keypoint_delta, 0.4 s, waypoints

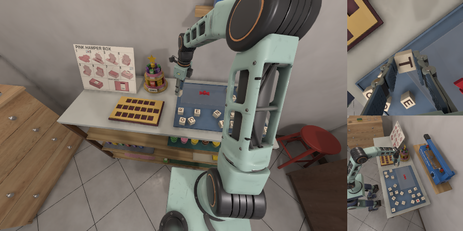R 34 491 552, -9 99 5, 48 0 88, 33. Base. Camera 1431, 0 81 59, 100 0 0

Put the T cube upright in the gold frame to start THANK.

R338499507508501500488500496 B500500500
